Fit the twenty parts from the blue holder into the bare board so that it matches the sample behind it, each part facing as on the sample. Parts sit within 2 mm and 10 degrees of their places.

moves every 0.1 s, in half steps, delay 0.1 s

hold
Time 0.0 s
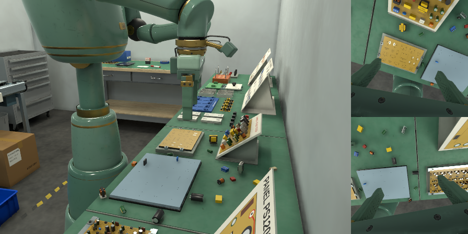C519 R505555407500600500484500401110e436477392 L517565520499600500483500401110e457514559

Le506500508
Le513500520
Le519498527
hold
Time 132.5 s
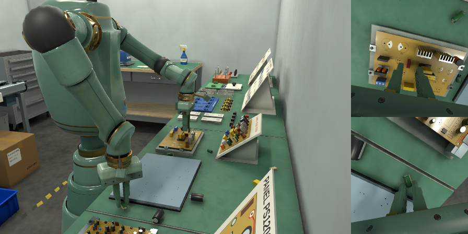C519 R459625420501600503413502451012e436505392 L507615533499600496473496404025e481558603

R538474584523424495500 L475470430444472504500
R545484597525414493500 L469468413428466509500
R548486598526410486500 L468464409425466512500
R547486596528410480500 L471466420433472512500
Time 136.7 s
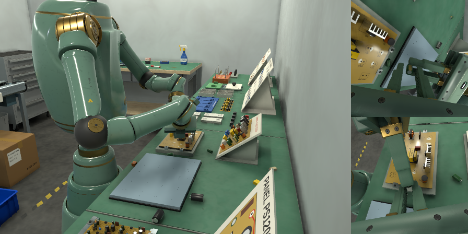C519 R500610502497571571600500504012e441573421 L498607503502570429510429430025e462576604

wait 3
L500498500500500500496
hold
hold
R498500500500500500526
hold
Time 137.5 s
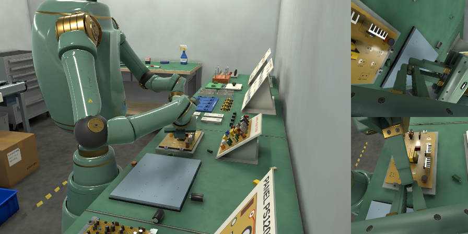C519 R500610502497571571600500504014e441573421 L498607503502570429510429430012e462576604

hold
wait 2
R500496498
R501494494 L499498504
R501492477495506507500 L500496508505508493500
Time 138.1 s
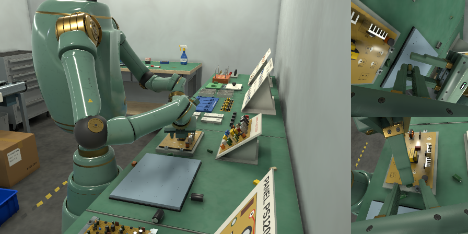C519 R500610501497571571600500504038e441572421 L498607503502570429510429430012e462576605

R503494456489518517500e499480478 L501496512511520483500
R508500433482534528500 L501502514520536469500
R510510412472548539500 L501508516530552457500
R513514397465560544500 L503512516535564452500e541468483
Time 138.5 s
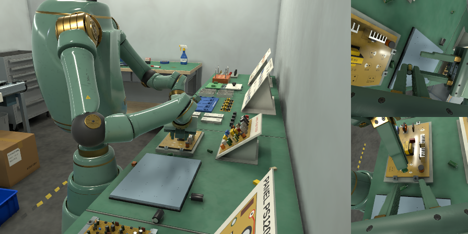C519 R501609491498577564598514486038e441566414 L499607505501577436485437424012e467572605

R513516389463568545500 L506514517537574453500e544466476
R515516386464574541500 L506514517539578455500
R515518386462576535500 L504514520539580461500
R515516386462580531500 L504512520538584467500
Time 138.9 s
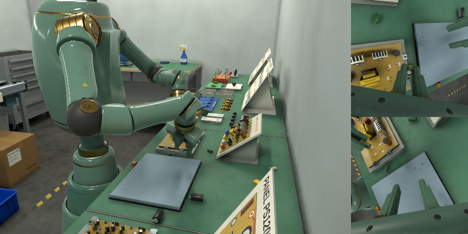C519 R504613467499590543570531436038e442555405 L500610509501591458429471436012e476565600

R515514386463582526500e500468482 L504512520537586472500
R515514386463582520500 L504512520538586478500
R513514387465582516500 L504510520537588482500
R511512399467574509500 L503508516532578489500
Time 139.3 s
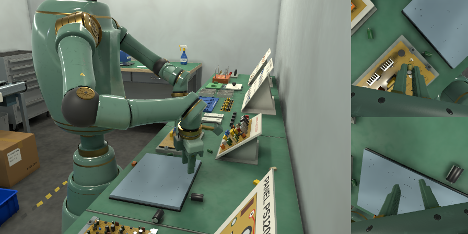C519 R507616444500598518516518403038e442549402 L501613513500598483401498488012e483557592

R509510418472562504500 L503508514527564494500
R507516445482540502500 L500514510518544498500
R502524473490520500500 L499522506510522500500
R500524492496508501500 L500524502504508499500
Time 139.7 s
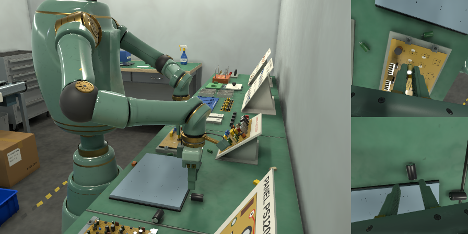C519 R509620428500600502478502403038e443548402 L501616516500600499404500529012e484555586

R500518500 L500520500
R500512502 L498512498
hold
hold
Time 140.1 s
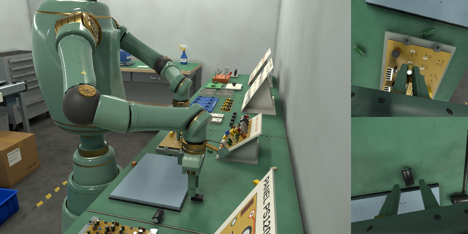C519 R509624428499600501476501403038e443550403 L501620516500600500405500531012e483556585

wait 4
R498498500
hold
hold
hold
L500500502502500500500
L500502502506500499500
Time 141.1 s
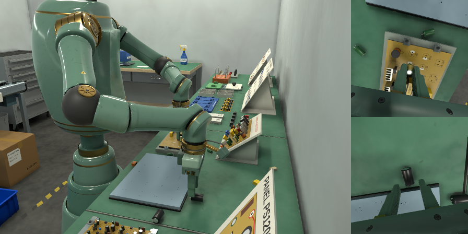C519 R509623428499600501476501403038e443549402 L501620516500600501405500531012e483556585

hold
L498502500
R500498502 L498504500
L500506500
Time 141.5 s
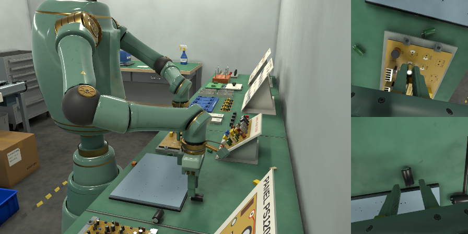C519 R509623428499600501476501403038e443550402 L501620516501600503405500531012e483556584

L500506500
L500506500
L498506502
hold
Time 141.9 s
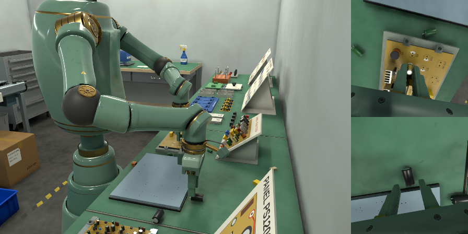C519 R509623428499600501476501403038e443550402 L501622516501600503405500531012e483557584

L500500500
hold
L500498500502498500515
R500500500 L500498500500498500508
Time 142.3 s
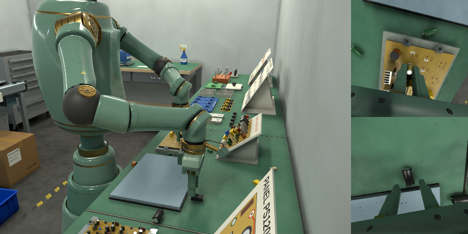C519 R509623428499600501476501403038e443550402 L501622516501600503405500530027e483557583

R500502500500500498500 L498500500500500500500
R500506500 L498496500
R498508500 L498492500
R498508500 L500488500
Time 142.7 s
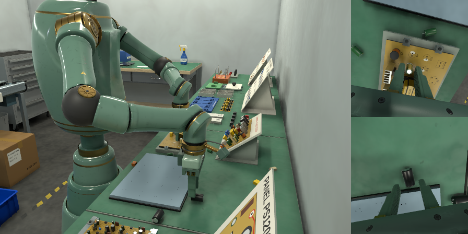C519 R509624428500600501476501403038e443550403 L501621516501600503405500530020e483556583

R500508500 L500488500
R500510500 L500486500
R500510500 L500488500
R498510500 L500488500
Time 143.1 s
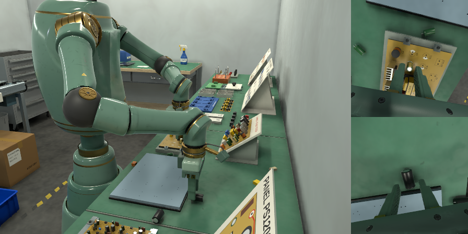C519 R509627428500600501476501403038e443551403 L501619516501600503405500530020e484555584

R498508500 L498488500
R500508500 L498490500
R500508500
R500506500 L500498500
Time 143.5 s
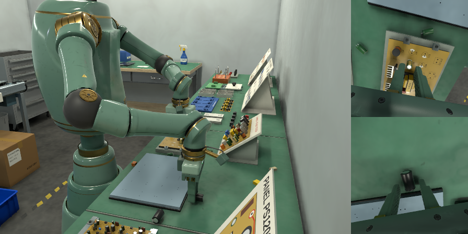C519 R509629428500600501476501403038e443552404 L501617516501600503405500530020e484554584

hold
R500500500
hold
R500500500500500500478
hold
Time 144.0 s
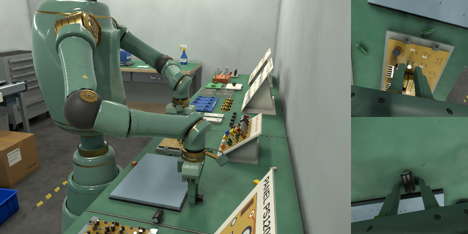C519 R509629428500600501476501403037e443553404 L501617516501600503405500530020e484554584

hold
hold
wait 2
R498490502500498500500 L500494500500500500514
R497480507502496500500 L500486500498496500500
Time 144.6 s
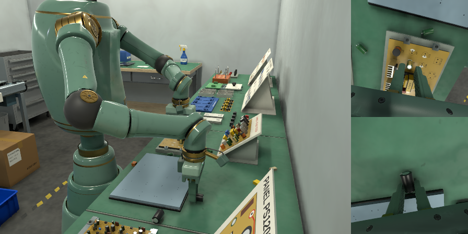C519 R509629428500600501476501403020e443552404 L501617516501600503405500530022e484554584

R495468526508482500500 L498468498492482500500
R492464551514464499500 L495452497484464501500e505496532
R490466586525440495500 L494438493472442504500e502498549
R485472614535422490500 L494432491461422508500
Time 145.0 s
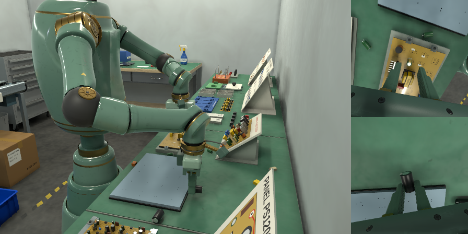C519 R508623435500600508494508400020e443550403 L501609515500600495401501512034e485553590

R483476632540410485500e499528516 L494436489456410516500
R481476639541406479500e501538524 L491448488454408524500
R481474639543408470500e498542527 L491466488454410532500
R481472639543410464500e499546533 L494482489453410539500
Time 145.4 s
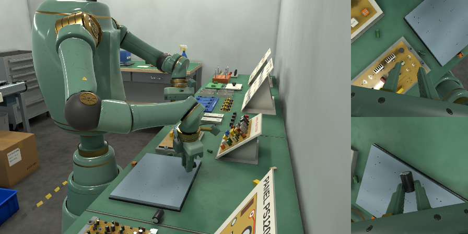C519 R505617463499594535557529423020e443557407 L500597513501594465414483452034e482557603

R482472637544414456500e496552540 L494502489453416547500
R483472632542418450500e496554546 L494516489454422551500
R483474620539430451500e494552548 L494522491461436545500
R487476601534444456500 L495522495469452537500
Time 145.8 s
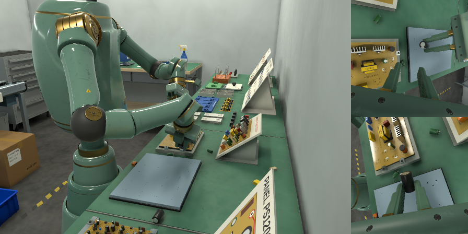C519 R501612491498580560596518480020e442568416 L498598510501579438465442426034e469569610

R490484568524464468500 L497518495481472525500
R495492536513480483500 L498514492490488510500
R499496513505492493500 L498508490497496503500
R498498502502498498500 L501506494
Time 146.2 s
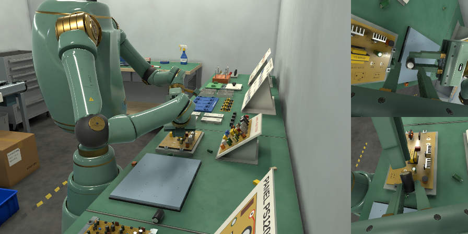C519 R499609503497571571600500504020e442572421 L498602509502571429487430430034e464573611

hold
R500500500
L498498500
hold
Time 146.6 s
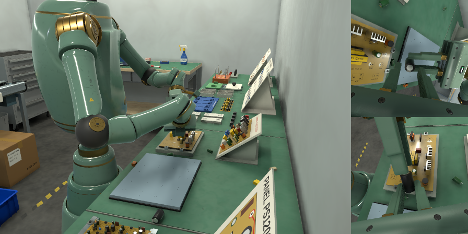C519 R500609503497570571600499504020e442572421 L498602508502571429488430430034e464573611

hold
L500502498
L499502496500502498500
L499504494
L501504494502502498500
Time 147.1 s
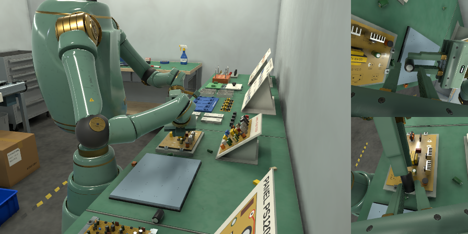C519 R500609503497570571600499504020e442572421 L498603508502571429486430430034e464573610

L500506492502502498500
L500506492
L498506492
L499506494
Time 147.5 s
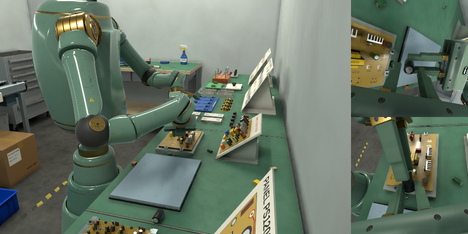C519 R500609503497570571600499504020e442572421 L498604506502571430485431430034e464573608

L499506494
L501506494
L501506494
L499506494
